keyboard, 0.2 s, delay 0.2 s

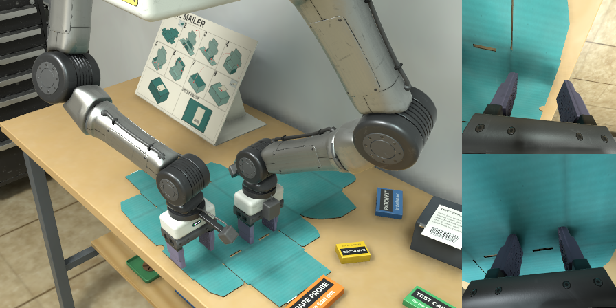R 55 758 908, 0 100 0, 77 0 64, 54. L -79 730 811, 5 100 4, -77 6 -64, 60. Base. Camera 773, 0 53 85, 100 0 0

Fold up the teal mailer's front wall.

R> f4 L> f12
